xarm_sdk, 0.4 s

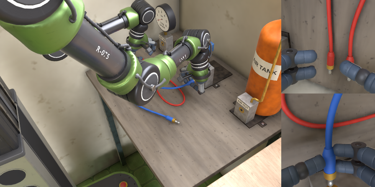R 528 75 47, -1 44 -90, -11 89 44, 8, tips 0 -11 125, 12 14 131, -12 14 131. L 440 299 72, 30 18 -94, -94 -10 -32, 28, tips 0 23 130, 12 -22 130, -12 -22 130. Base. Camera 111 -561 794, 22 66 -72, 91 -41 -11
right.set_servo_cartesian([528.3, 74.7, 46.9, 154.1, 2.2, -173.9])
right.set_gripper_position(53)
right.move_thumb(0.0, -11.2, 125.3)
right.move_index(11.5, 13.7, 131.3)
right.move_middle(-11.5, 13.8, 131.0)
left.set_servo_cartesian([440.0, 299.3, 71.7, -160.9, 7.7, -81.1])
left.set_gripper_position(188)
left.move_thumb(0.0, 23.1, 129.6)
left.move_index(11.5, -21.9, 130.4)
left.move_middle(-11.5, -21.9, 130.4)
base.move(0.0, 0.0, 0.0)

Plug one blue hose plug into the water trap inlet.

right.set_servo_cartesian([543.0, 76.3, 47.2, 154.4, 1.6, -172.0])
right.set_gripper_position(0)
right.move_thumb(0.0, 1.6, 118.3)
right.move_index(11.5, -1.3, 122.1)
right.move_middle(-11.5, -1.6, 121.9)
left.set_servo_cartesian([440.1, 299.4, 71.6, -160.9, 7.7, -81.1])
left.set_gripper_position(192)
left.move_thumb(0.0, 23.3, 129.7)
left.move_index(11.5, -22.4, 130.6)
left.move_middle(-11.5, -22.4, 130.6)
